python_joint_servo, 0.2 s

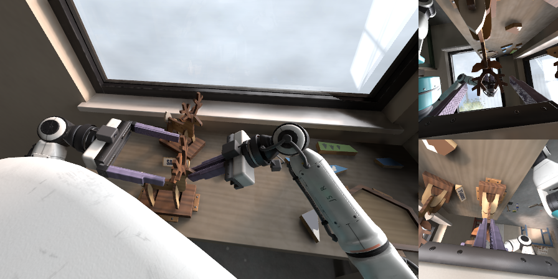R joints 48 -5 -57 81 -99 78 128, 330 231 179, -38 69 -62, -88 -48 0, 8. L joints -27 23 51 123 117 -93 -65, 299 286 246, 46 -86 -22, 88 47 0, 124. Torso joints 369. Base. Head 35 46. Camera 136 46 589, 57 40 -72, 57 -82 0
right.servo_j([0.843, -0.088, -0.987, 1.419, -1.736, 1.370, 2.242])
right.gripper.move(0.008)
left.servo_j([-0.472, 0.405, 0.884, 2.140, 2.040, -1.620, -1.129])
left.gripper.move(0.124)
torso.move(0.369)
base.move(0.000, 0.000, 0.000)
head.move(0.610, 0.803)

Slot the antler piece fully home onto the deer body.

right.servo_j([0.839, -0.085, -0.984, 1.421, -1.731, 1.367, 2.237])
right.gripper.move(0.000)
left.servo_j([-0.488, 0.516, 0.923, 2.228, 1.996, -1.606, -0.991])
left.gripper.move(0.084)
